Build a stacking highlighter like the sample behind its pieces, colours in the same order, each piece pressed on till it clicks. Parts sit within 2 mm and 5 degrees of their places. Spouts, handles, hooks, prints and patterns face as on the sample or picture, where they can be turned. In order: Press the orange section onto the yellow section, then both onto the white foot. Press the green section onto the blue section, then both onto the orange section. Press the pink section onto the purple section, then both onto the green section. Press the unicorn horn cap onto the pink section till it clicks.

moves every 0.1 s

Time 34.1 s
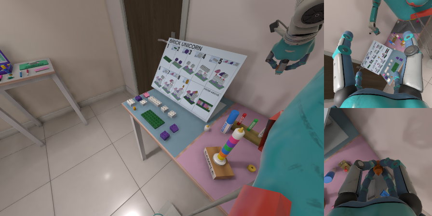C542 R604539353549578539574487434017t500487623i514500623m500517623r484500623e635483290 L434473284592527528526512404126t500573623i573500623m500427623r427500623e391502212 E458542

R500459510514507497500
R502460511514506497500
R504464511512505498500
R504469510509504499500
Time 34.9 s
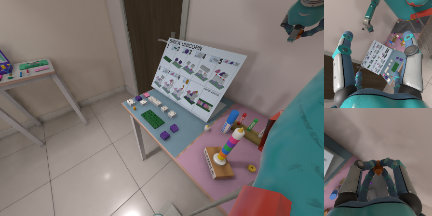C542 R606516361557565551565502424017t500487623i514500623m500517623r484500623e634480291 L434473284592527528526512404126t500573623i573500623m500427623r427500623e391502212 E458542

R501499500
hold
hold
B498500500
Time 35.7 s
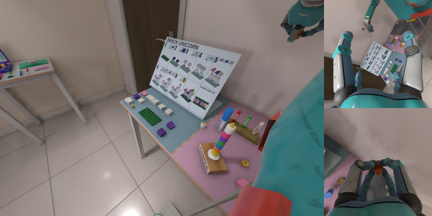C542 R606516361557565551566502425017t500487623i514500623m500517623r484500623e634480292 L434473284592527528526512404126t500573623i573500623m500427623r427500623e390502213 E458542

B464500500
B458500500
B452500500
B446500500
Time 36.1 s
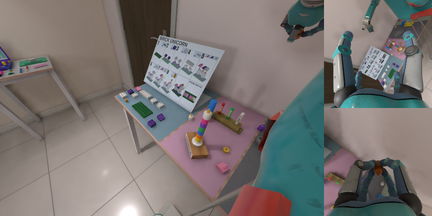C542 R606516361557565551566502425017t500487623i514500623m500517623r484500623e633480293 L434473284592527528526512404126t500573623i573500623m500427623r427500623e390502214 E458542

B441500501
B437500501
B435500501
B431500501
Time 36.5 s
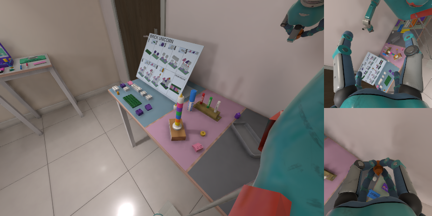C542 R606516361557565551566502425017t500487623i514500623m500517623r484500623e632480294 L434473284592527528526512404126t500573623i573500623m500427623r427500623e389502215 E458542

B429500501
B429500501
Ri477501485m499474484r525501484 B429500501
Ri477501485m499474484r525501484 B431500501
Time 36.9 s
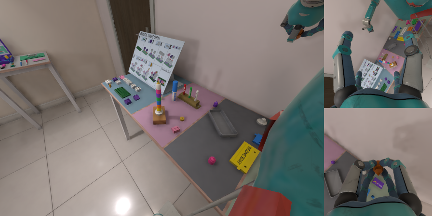C542 R606516361557565551566502425017t500487623i514500623m500517623r484500623e632480294 L434473284592527528526512404126t500573623i573500623m500427623r427500623e389502215 E458542

Ri477501485m499474484r525501484 B433500501
Ri477501485m499474484r525501484 B435499501
Ri477501485m499474484r525501484 B439499501
Ri477501485m499474484r525501484 B442500500
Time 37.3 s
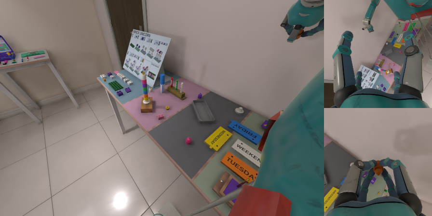C542 R606516361557565551566502425017t500487623i514500623m500517623r484500623e632480294 L434473284592527528526512404126t500573623i573500623m500427623r427500623e389502214 E458542

Ri477501485m499474484r525501484 B448500499
Ri477501485m499474484r525501484 B453500499
Ri477501485m499474484r525501484 B459500499
Ri477501485m498474484r525501484 B466500499
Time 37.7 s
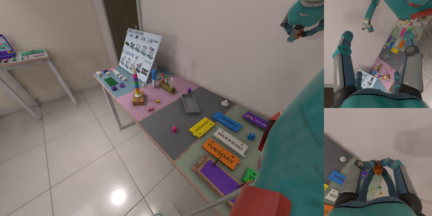C542 R606516361557565551566502425017t500487623i514500623m500517623r484500623e633480293 L434473284592527528526512404126t500573623i573500623m500427623r427500623e390502214 E458542

Ri477501485m498474484r525501484 B474500499
Ri477501485m498474484r525501484 B480500499
Ri477501485m498474484r525501484 B488500499
Ri477501485m498474484r525501484
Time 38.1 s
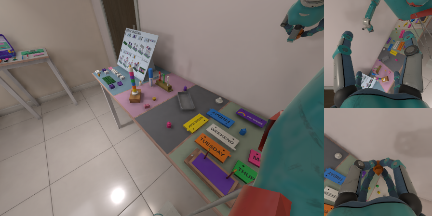C542 R606516361557565551566502425017t500487623i514500623m500517623r484500623e634480292 L434473284592527528526512404126t500573623i573500623m500427623r427500623e391502213 E458542

Ri477501485m498474483r525501484
Ri477501485m498474483r525501484
Ri477501485m498474484r525501484
Rt500517490i477501485m498474484r525501484
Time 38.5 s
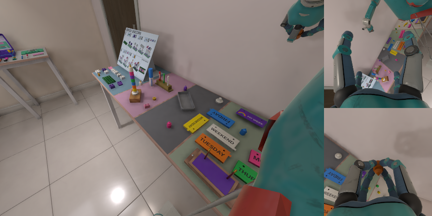C542 R606516361557565551566502425017t500487623i514500623m500517623r484500623e635480291 L434473284592527528526512404126t500573623i573500623m500427623r427500623e391502212 E458542

Ri477501485m498474484r525501484
Ri477501485m498474484r525501484
Ri477501485m498474484r525501484
Ri477501485m498474484r525501484
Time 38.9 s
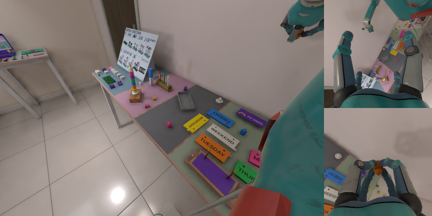C542 R606516361557565551566502425017t500487623i514500623m500517623r484500623e635480291 L434473284592527528526512404126t500573623i573500623m500427623r427500623e391502212 E458542

Ri477501485m498474484r525501484
R501499500i477501485m498474484r525501484 B500500500
R502499502500501502500i477501485m498474484r525501484
R505503502501503504500i477501485m498474484r525501484
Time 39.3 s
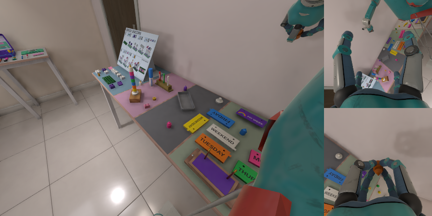C542 R607516362556566551565504424017t500487623i514500623m500517623r484500623e635480291 L434473284592527528526512404126t500573623i573500623m500427623r427500623e391502212 E458542

R508514500502505507500i477501485m498474484r525501484
R510526496502506509500i477501485m498474484r525501484
R512534490502508512500i477501485m498474484r525501484
R514536486502510514500i477501485m498474484r525501484
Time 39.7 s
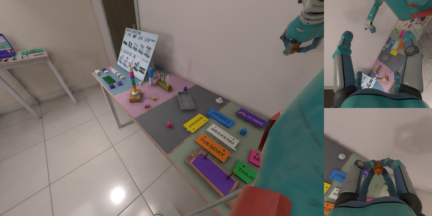C542 R611529359551573547555515418017t500487623i514500623m500517623r484500623e635487284 L434473284592527528526512404126t500573623i573500623m500427623r427500623e391502212 E458542

R514535483502511514500i477501485m498474484r525501484
R513532482502511514500i477501485m498474484r525501484
R512529481501512514500i477501485m498474484r525501484
R512527481500512514500t499517491i477502485m498474484r526502484
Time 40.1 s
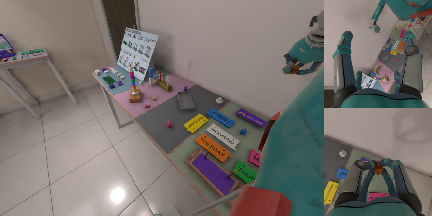C542 R617543351542582540535526410017t500487623i514500623m500517623r484500623e634497271 L434473284592527528526512404126t500573623i573500623m500427623r427500623e391502212 E458542

R512525481500513514500i477502485m498474484r526502484
R511524480501513513500i477502485m498474484r525502484
R511524479500513513500t499517490i477502485m498474484r525502484
R511522479499513513500t499517490i477502485m498474484r525502484
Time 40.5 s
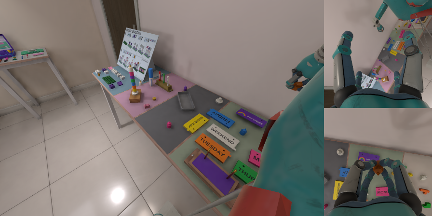C542 R621555342532589533510531405017t500487623i514500623m500517623r484500623e631503259 L434473284592527528526512404126t500573623i573500623m500427623r427500623e391502212 E458542

R511521479499514513500t499517490i477502485m498474484r525502484
R511521479499514512500t499517490i477502485m498474484r525502484
R511521478498514511500t499517490i477502485m498474484r525502484
R511520478497514511500t499517490i477502485m498474484r525502484
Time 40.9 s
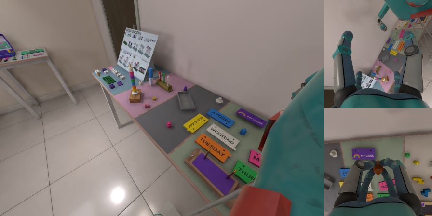C542 R626565332521595525484528405017t500487623i514500623m500517623r484500623e627508249 L434473284592527528526512404126t500573623i573500623m500427623r427500623e391502212 E458542

R510520477497514511500t499517490i477502485m498474484r525502484
R510520477497515511500t499517490i477502485m498474484r525502484
R511520476497515511500t499517490i477502485m498474484r525502484
R512520475496515510500t499517490i477502485m498474484r525502484
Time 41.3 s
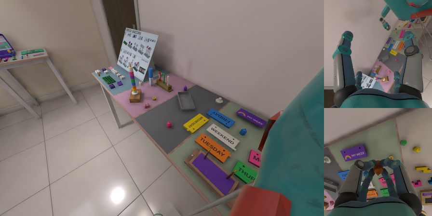C542 R630574322509598517459519411017t500487623i514500623m500517623r484500623e623511242 L434473284592527528526512404126t500573623i573500623m500427623r427500623e391502212 E458542

R512520473495515509500t499517490i477502485m498474484r525502484
R512521472495515509500t499517490i477502485m498474484r525502484
R513521470495515509500t499517490i477502485m498474484r525502484
R514522468494515509500t499517490i477502485m497474484r525502484
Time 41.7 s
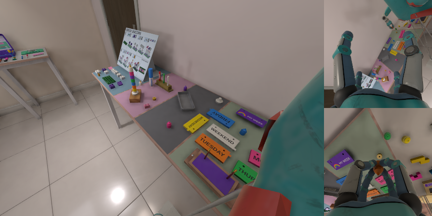C542 R635584309498600508438505422017t500487623i514500623m500517623r484500623e620512237 L434473284592527528526512404126t500573623i573500623m500427623r427500623e391502212 E458542

R513523467494513508500t499517490i477502485m497474484r525502484
R513522468495512507500t499517490i477502485m497474484r525502484
R511519472496510505500t499517490i477502485m497474484r525502484
R509516477497507503500t499517490i477502485m497474484r525502484
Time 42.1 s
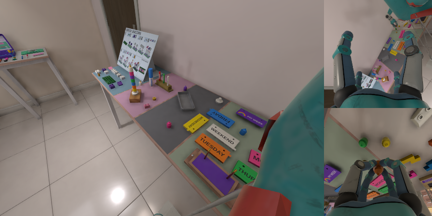C542 R640594295489599502426493434017t500487623i514500623m500517623r484500623e617513234 L434473284592527528526512404126t500573623i573500623m500427623r427500623e391502212 E458542

R506512484498503501500t499517490i477502485m497474484r525502484
R504508490t499517490i477502485m497474484r525502484
R502504495t499517490i477502485m497474484r525502484
R501501497t499517490i477502485m497474484r525502484
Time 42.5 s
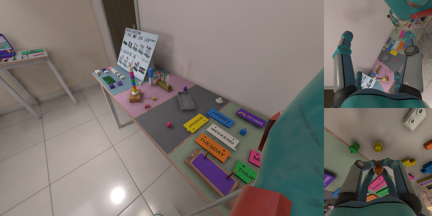C542 R641597291489599501425492435017t500487623i514500623m500517623r484500623e616514233 L434473284592527528526512404126t500573623i573500623m500427623r427500623e391502212 E458542

Rt499517490i477502485m497474484r525502484
Rt499517490i477502485m497474484r525502484
Rt499517490i477502485m497474484r525502484
Rt499517490i477502485m497474484r525502484
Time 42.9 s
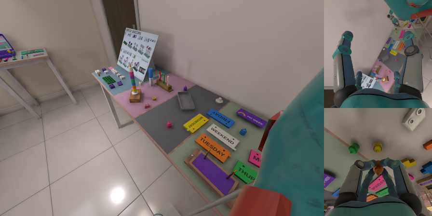C542 R641597291489599501425492435017t500487623i514500623m500517623r484500623e616514233 L434473284592527528526512404126t500573623i573500623m500427623r427500623e391502212 E458542

R502499500t499517490i477502485m497474484r525502484
R507499500500500497500t499517490i477502485m497474484r525502484
R513499500499500495500t499517490i477502485m497474484r526502484
R515501500499500494500t499517490i477502485m497474484r526502484
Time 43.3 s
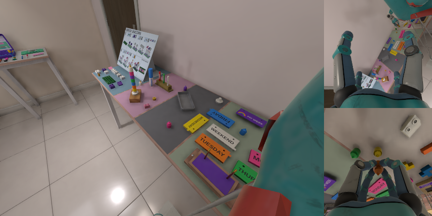C542 R645597291494600500424495435017t500487623i514500623m500517623r484500623e617514234 L434473284592527528526512404126t500573623i573500623m500427623r427500623e391502212 E458542

R513504500499500494500t499517490i477502485m497474484r526502484
R508507499t499517490i477502485m497474484r526502484
R504509499t499517490i477502485m497474484r526502484
R501508500500500499500t499517490i477502485m497474484r526502484
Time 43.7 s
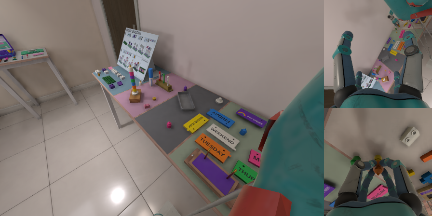C542 R649601291498600499424498435017t500487623i514500623m500517623r484500623e617515236 L434473284592527528526512404126t500573623i573500623m500427623r427500623e391502212 E458542

R500506500t499517490i477502485m497474484r526502484
R500505500t499517490i477502485m497474484r526502484
R500504500t499517490i477502485m497474484r526502484
R500503500t499517490i477502485m497474484r526502484
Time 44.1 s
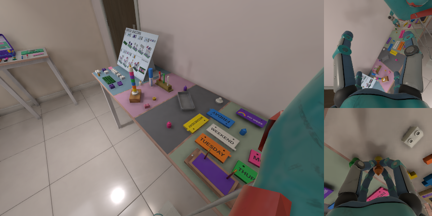C542 R648603291499600499424499435017t500487623i514500622m500517623r484500623e617516237 L434473284592527528526512404126t500573623i573500623m500427623r427500623e391502212 E458542

R500503500t499517490i477502485m497474484r526502484
R500505500t499519488i474502483m497471481r528502481
R500506500t499521486i472502480m497468478r531502478
R500507499t499523485i469502477m497466475r533502475
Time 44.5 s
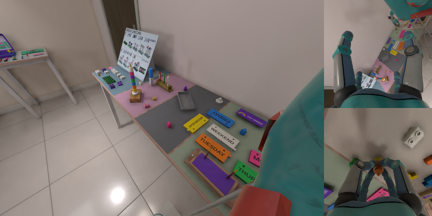C542 R649603291499600499424499435016t500488623i514500622m500517623r484500623e617516237 L434473284592527528526512404126t500573623i573500623m500427623r427500623e392502212 E458542

R500509499t499523485i469502477m497466475r533502475
Rt499523485i469502477m497466476r533502476
Rt500524484
hold
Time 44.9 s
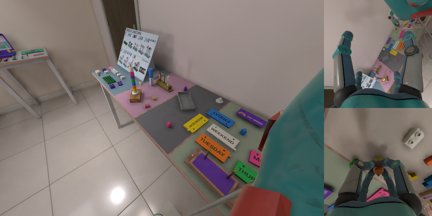C542 R649604292500600499424499435016t500488623i514500622m500517623r485500622e617516237 L434473284592527528526512404126t500573623i573500623m500427623r427500623e392502212 E458542

hold
R499511499
R499513499
hold
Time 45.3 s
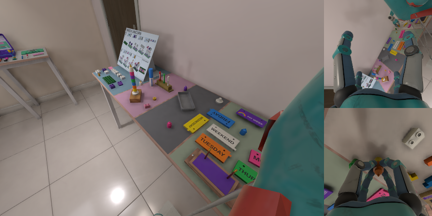C542 R650604292500600499424499435016t500488623i514500622m500517623r485500622e617517238 L434473284592527528526512404126t500573623i573500623m500427623r427500623e392502212 E458542

hold
hold
hold
R498506499e495505500
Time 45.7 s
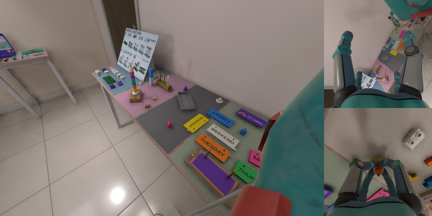C542 R650604292500600499424499434016t500488623i514500622m500517623r485500622e617517238 L434473284592527528526512404126t500573623i573500623m500427623r427500623e392502212 E458542

R498499499
R498490499500499501500
R497480500500496499500
R492470503500492496500t500519488i475500484m500473483r526500483
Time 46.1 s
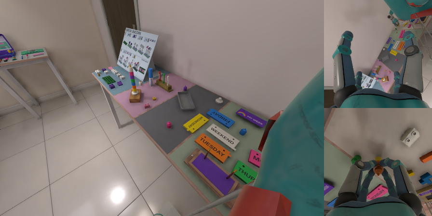C542 R648598292501600499427500431016t500488623i514500622m500517623r484500623e617515235 L434473284592527528526512404126t500573623i573500623m500427623r427500623e391502212 E458542

R486468507500488495500t500518490i477500486m500474485r525500485
R483472514500485494500
R480477519500483493500
R479482522500483493500e504498504
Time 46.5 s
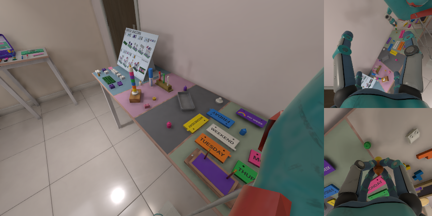C542 R640587298511599501446507416017t500487623i514500623m500517623r484500623e619509231 L434473284592527528526512404126t500573623i573500623m500427623r427500623e391502212 E458542

R480486523499483493500e505502510
R481490524498483494500
R482492523498483494500
R483493523498483494500
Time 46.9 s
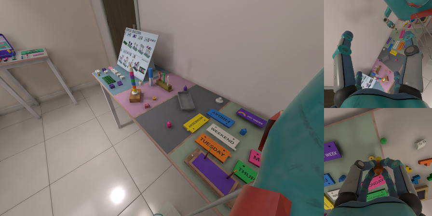C542 R632582309520598502470509405017t500487623i514500623m500517623r484500623e622509237 L434473284592527528526512404126t500573623i573500623m500427623r427500623e391502212 E458542

R483494524497483495500
R484496524496483495500
R485497524496483495500
R485497523496483496500
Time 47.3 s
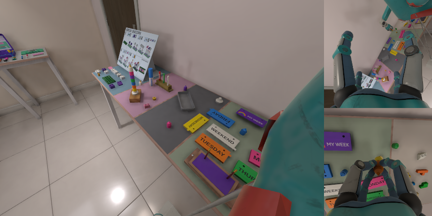C542 R625581319527596503496504400017t500487623i514500623m500517623r484500623e626510248 L434473284592527528526512404126t500573623i573500623m500427623r427500623e391502212 E458542

R485497523496482497500
R486497523496483497500
R487498523495483497500
R487499523495483498500
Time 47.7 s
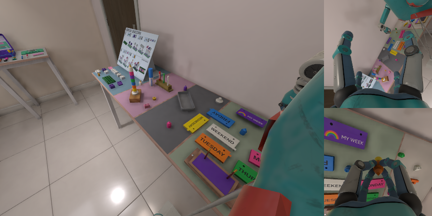C542 R619580330531595504523497403017t500487623i514500623m500517623r484500623e628509261 L434473284592527528526512404126t500573623i573500623m500427623r427500623e391502212 E458542

R486499524495482499500
R487498524494482500500e498500529
R488499524494483501500
R487500524495483501500
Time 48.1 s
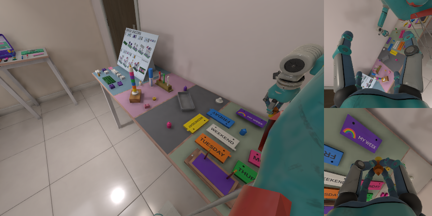C542 R613581341530595504548489413017t500487623i514500623m500517623r484500623e628509274 L434473284592527528526512404126t500573623i573500623m500427623r427500623e391502212 E458542

R487500524495483502500
R488500524495483503500
R488500524495482503500
R488501525496482504500
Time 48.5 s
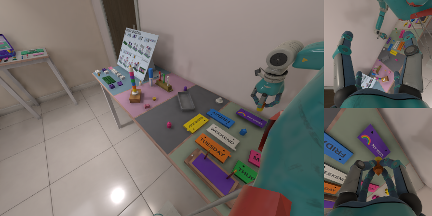C542 R607581351525597504570485430017t500487623i514500623m500517623r484500623e626508286 L434473284592527528526512404126t500573623i573500623m500427623r427500623e391502212 E458542

R488501525496483504500
R487502525496483505500
R487502526496483505500
R488503527497483506500e486505523
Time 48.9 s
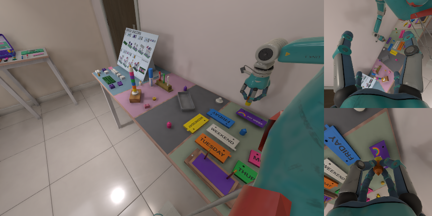C542 R602583363517599503586487451017t500487623i514500623m500517623r484500623e622508297 L434473284592527528526512404126t500573623i573500623m500427623r427500623e391502212 E458542

R488504529497483506500e484506523
R487505530497483506500e481505525
R486505530498483506500e479505525
R486507531499484506500
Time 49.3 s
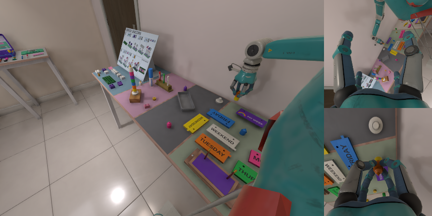C542 R595586376507600502597494476017t500487623i514500623m500517623r484500623e614510308 L434473284592527528526512404126t500573623i573500623m500427623r427500623e391502212 E458542

R487509530499486506500
R489510527499488505500
R491512522500491504500
R494511514500495502500
